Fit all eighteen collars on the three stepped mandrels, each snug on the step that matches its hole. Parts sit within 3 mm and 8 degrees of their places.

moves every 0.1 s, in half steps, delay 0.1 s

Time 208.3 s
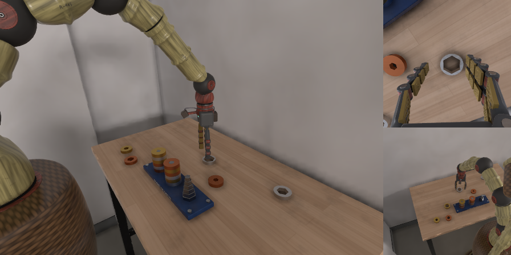C524 R510618452499600499489501599076e449476406

R505510505
R500502502
Re512508512
R498498500
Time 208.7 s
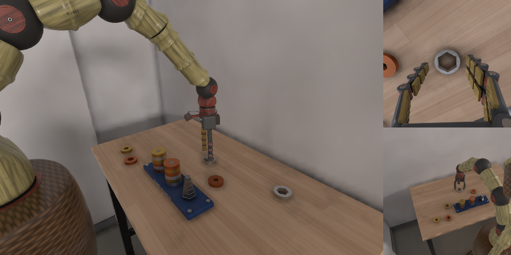C524 R513621454500600500492500600076e451479408

hold
R498500498
R498514498
R500528500500500500464
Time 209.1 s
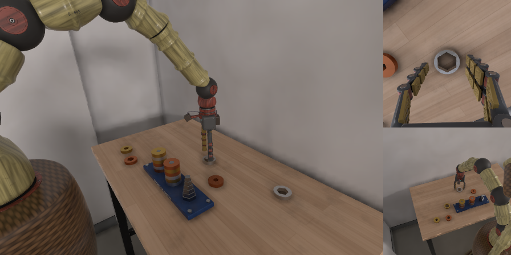C524 R513621454500600500492500600076e451479408

R500528500
R500518500
hold
hold
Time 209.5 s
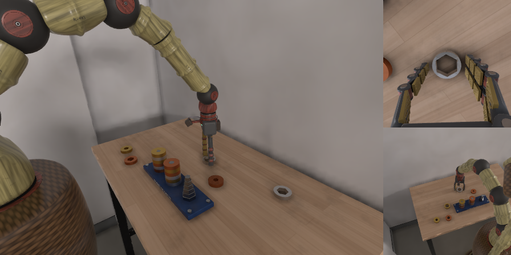C524 R513628454500600500492500600072e453483409

hold
hold
R498498500
hold
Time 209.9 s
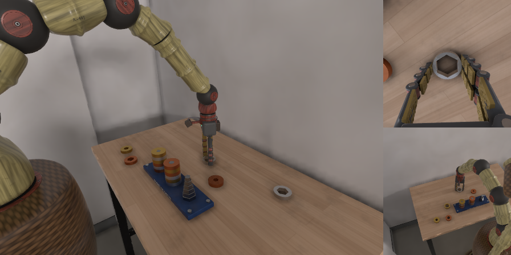C524 R513628454500600500492500600056e453483409

R498494498
R495480491
R491462480
R483448461500496500500
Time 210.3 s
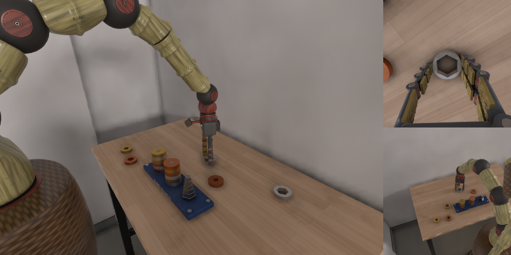C524 R513627454500600500492500600056e453482409

R476444442500490502500
R472444429500484502500
R471446423498480500500
R469450419498478500500
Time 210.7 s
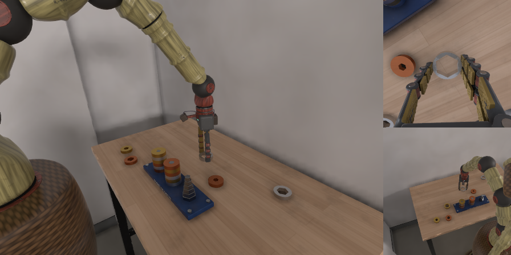C524 R509615442500600501485499599056e448470401

R469454417498476502500
R467456417498474502500
R468458415498472502500
R466462412498474502500
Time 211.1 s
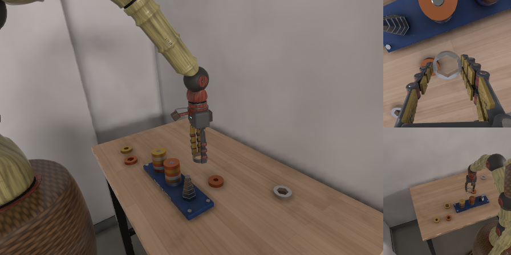C524 R503606425501600501467500595056e441458389

R466464412498476502500
R467470417498478502500
R470476425498482500500
R474486438498488500500
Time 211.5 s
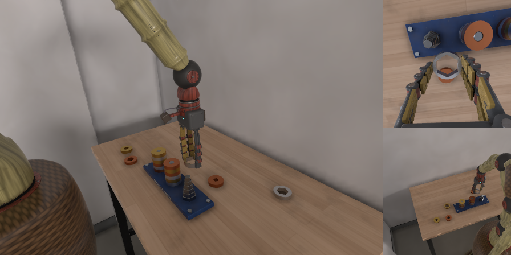C524 R496598406500600501451500587056e434449378

R481496451498492502500
R488504470498494502500
R494506487
R497504495
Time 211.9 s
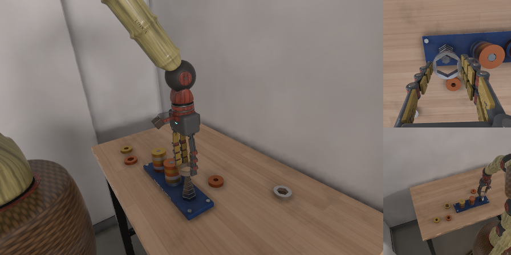C524 R492598395500600500444500583056e431447373

hold
hold
hold
hold
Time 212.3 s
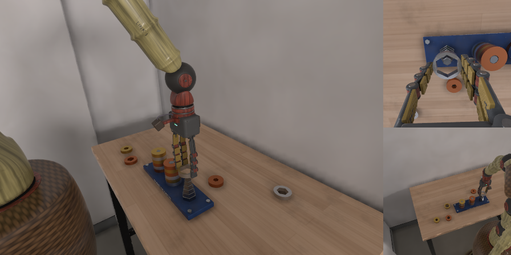C524 R492599395500600499444500583056e431447373

hold
R496496501
hold
hold
hold
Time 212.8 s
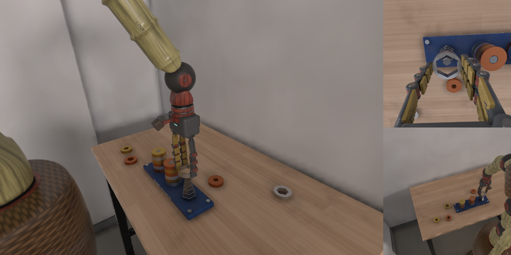C524 R492599395500600499444500583056e431447373

R496512497
R496532497
R496552499
R498562500
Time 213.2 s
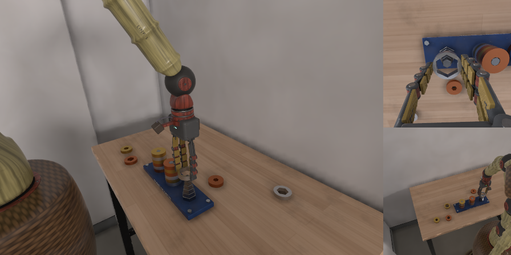C524 R492602395500600499444500583056e433449373

R498560500
R498550500
R496534499
R496516499
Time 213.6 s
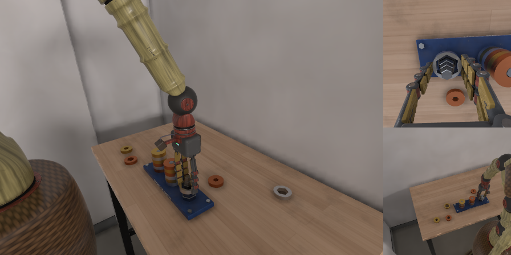C524 R492616395499600499444500583056e441457376

R496504499
hold
hold
R498502500
